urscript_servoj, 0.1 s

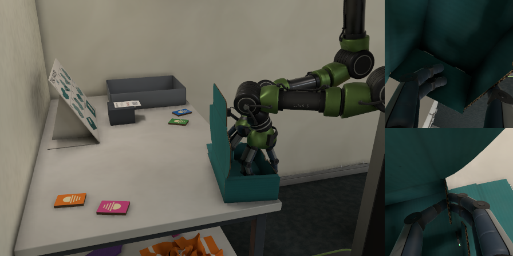R joints 2 -18 99 44 -45 71, 482 -202 853, 57 -18 -80, -32 -95 -1, 0, tips 0 -7 143, 12 5 144, -12 6 145. L joints -32 16 72 14 -112 46, 460 -5 857, 19 15 -97, -97 -15 -21, 72, tips 0 75 145, 12 -18 146, -12 -10 139. Torso joints 748. Base. Camera 890 810 1375, -26 -89 -38, -96 28 0
servoj([0.0353, -0.3072, 1.7237, 0.7727, -0.7864, 1.2428]) # right
rq_move(255) # right
set_thumb([0.000, -0.007, 0.143]) # right
set_index([0.012, 0.005, 0.144]) # right
set_middle([-0.012, 0.006, 0.145]) # right
servoj([-0.5512, 0.2737, 1.2562, 0.2528, -1.9615, 0.8057]) # left
rq_move(110) # left
set_thumb([0.000, 0.075, 0.145]) # left
set_index([0.012, -0.018, 0.146]) # left
set_middle([-0.012, -0.010, 0.139]) # left
set_torso([0.748])
set_base([0.000, 0.000, 0.0000])

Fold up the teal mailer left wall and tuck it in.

servoj([0.0409, -0.2930, 1.6729, 0.7931, -0.7802, 1.2196]) # right
set_thumb([0.000, 0.018, 0.128]) # right
set_index([0.012, -0.015, 0.134]) # right
set_middle([-0.012, -0.017, 0.133]) # right
servoj([-0.5462, 0.2761, 1.2569, 0.2508, -1.9652, 0.8011]) # left
rq_move(116) # left
set_thumb([0.000, 0.072, 0.146]) # left
set_index([0.012, -0.018, 0.147]) # left
set_middle([-0.012, -0.011, 0.140]) # left
set_torso([0.746])
set_base([0.000, 0.000, -0.0006])
